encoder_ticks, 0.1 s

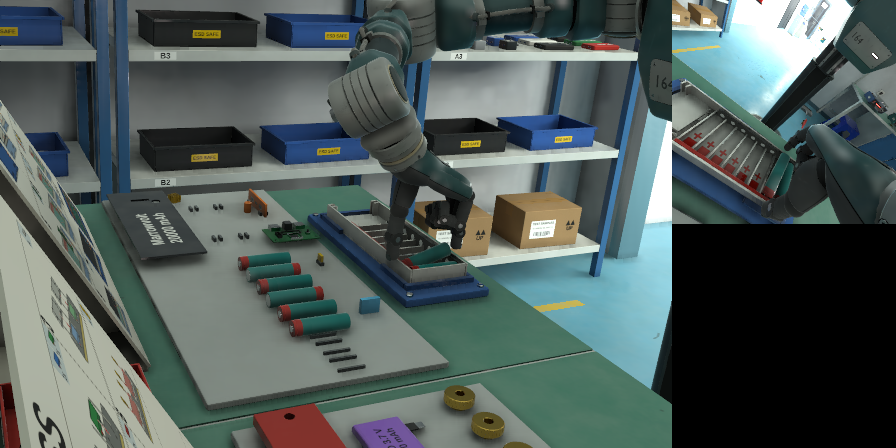R joints 80 20 -92 77 114 -104 -121, 458 -22 50, -3 -1 -100, -100 -2 3, 53, tips 15 -1 125, 15 92 125, 6 43 68, -10 42 59, -22 42 54. Torso joints 665. Base. Camera 987 770 419, -42 -84 -35, -90 42 7
2957,2272,1001,2927,3348,862,673,53,15,-1,125,15,92,125,6,43,68,-10,42,59,-22,42,54,665,0,0,2048

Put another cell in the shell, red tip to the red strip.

2957,2272,1000,2927,3348,862,673,55,15,-2,125,15,92,125,6,43,73,-10,41,65,-21,40,58,665,0,0,2048
